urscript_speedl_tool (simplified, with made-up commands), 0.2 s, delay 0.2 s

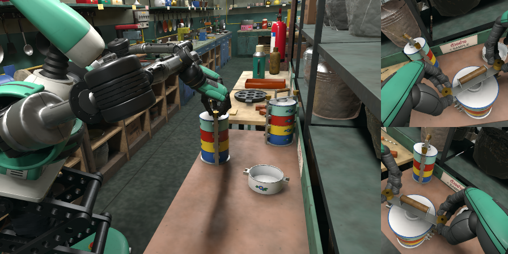R 65 298 845, -1 95 31, 100 0 4, 11, tips 14 34 123, 25 59 125, 5 60 124, -10 40 61, -21 40 55. L 62 298 975, -3 95 -30, -100 -1 8, 11, tips 17 -36 124, 24 -62 125, 5 -61 124, -10 -40 60, -21 -40 54. Base. Camera 507, -2 38 92, 100 6 0

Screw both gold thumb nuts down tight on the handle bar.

right: speedl(in_tool([0.004, -0.001, 0.004, -0.51, 0.00, 1.64]), a=5)
right: rq_move(255)
right: set_thumb([0.001, -0.013, 0.011])
right: set_index([0.000, 0.000, 0.000])
right: set_middle([-0.002, 0.008, 0.002])
right: set_ring([0.000, 0.004, -0.007])
right: set_little([-0.002, 0.005, -0.007])
left: speedl(in_tool([-0.001, -0.004, -0.005, -0.45, -0.04, 1.39]), a=5)
left: rq_move(254)
left: set_thumb([0.000, 0.000, 0.000])
left: set_index([0.000, 0.000, 0.000])
left: set_middle([0.000, 0.000, 0.000])
left: set_ring([0.000, 0.000, 0.000])
left: set_little([0.000, 0.000, 0.000])
set_base([0.000, 0.000, 0.00])
